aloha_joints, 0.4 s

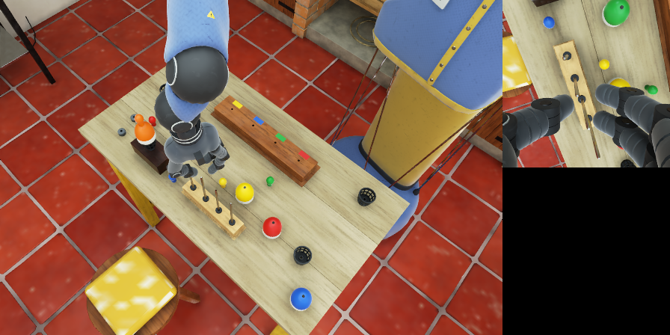R joints 117 17 -126 90 -69 30 -12, 811 -96 220, -11 -6 -99, -98 18 10, 20, tips 0 -24 177, 15 18 178, -15 18 178. Torso joints 735. Base. Camera 981 293 992, -30 -36 -88, -80 60 2
[2.047, 0.301, -2.200, 1.579, -1.203, 0.526, -0.203, 0.13, 0.000, -0.024, 0.177, 0.015, 0.018, 0.178, -0.015, 0.018, 0.178, 0.735, 0.000, 0.000, 0.000]

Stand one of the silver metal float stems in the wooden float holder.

[2.029, 0.266, -2.220, 1.553, -1.187, 0.515, -0.300, 0.04, 0.000, -0.014, 0.174, 0.015, 0.012, 0.176, -0.015, 0.012, 0.176, 0.735, 0.000, 0.000, 0.000]
